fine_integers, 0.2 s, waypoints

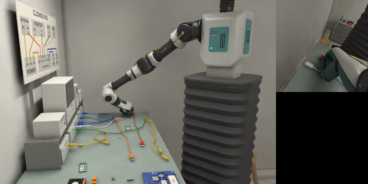R 29 -606 3, -36 -17 -92, -71 68 15, 0, tips 17 41 107, 19 51 108, 6 45 63, -10 43 56, -22 42 51. Base. Camera 1101 370 470, -75 -62 -21, -64 77 0
2902,-60602,255,11089,-24968,136,0,1739,4127,10696,1920,5072,10798,647,4513,6257,-970,4283,5590,-2186,4179,5083,0,0,0

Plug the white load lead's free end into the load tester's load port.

2791,-61173,921,10842,-25128,333,0,1938,5379,9913,2199,3940,9986,645,4454,6311,-980,4307,5580,-2149,4171,5100,7,-11,3
